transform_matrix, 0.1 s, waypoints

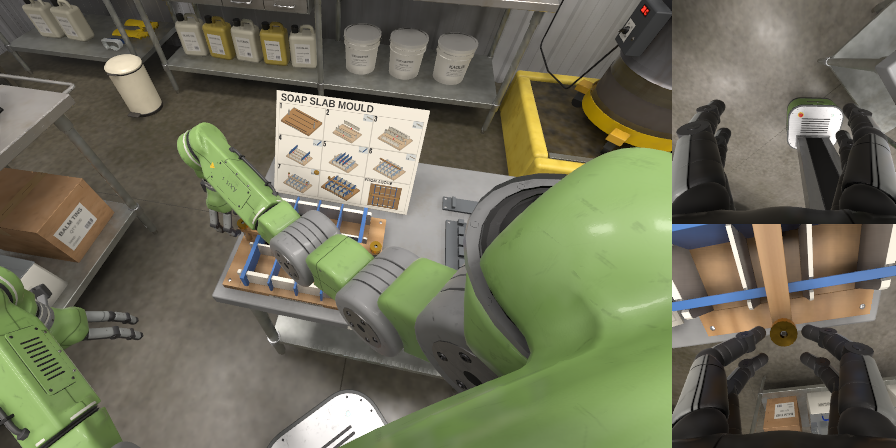R 640 -85 91, 0 0 -100, -62 79 0, 39, tips 18 -27 147, 18 28 146, -18 27 147, -18 -28 147. L 477 269 128, 0 0 -100, 0 -100 0, 126, tips 18 74 147, 18 -74 147, -18 -74 147, -18 74 147. Base. Head -33 55. Camera 95 -39 773, 48 -31 -82, -55 -84 0
right matrix: -0.787 -0.617 0.000 0.640 -0.617 0.787 0.000 -0.085 -0.001 0.000 -1.000 0.091; gripper: 0.039; thumb: 0.018 -0.027 0.147; index: 0.018 0.028 0.146; middle: -0.018 0.027 0.147; ring: -0.018 -0.028 0.147
left matrix: 1.000 0.000 -0.002 0.477 0.000 -1.000 0.000 0.269 -0.002 0.000 -1.000 0.128; gripper: 0.126; thumb: 0.018 0.074 0.147; index: 0.018 -0.074 0.147; middle: -0.018 -0.074 0.147; ring: -0.018 0.074 0.147
base: 0.000 0.000 0.000
head: -0.579 0.964

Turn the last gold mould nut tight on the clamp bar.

right matrix: -0.429 -0.903 -0.002 0.633 -0.903 0.429 0.000 -0.081 0.001 0.002 -1.000 0.090; thumb: 0.018 -0.028 0.147; index: 0.018 0.027 0.146; middle: -0.018 0.026 0.146
left matrix: 1.000 0.000 -0.001 0.477 0.000 -1.000 0.000 0.269 -0.001 0.000 -1.000 0.128
head: -0.574 0.965
